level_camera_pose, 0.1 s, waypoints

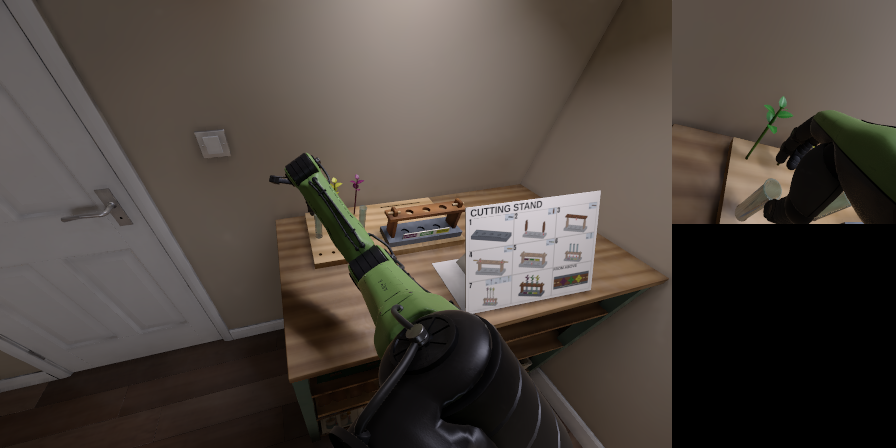R -70 467 647, 1 100 7, 21 -7 98, 44, tips 15 17 125, 24 76 126, 7 76 125, -10 40 66. Base. Head -49 40. Camera 635, 0 64 76, 100 0 0
R483617412501600507521493598044t500500500i500500500m500500500r500500500 B500500500 E500500

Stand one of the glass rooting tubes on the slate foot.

R483619412502600506521494597044r500500499 E501500
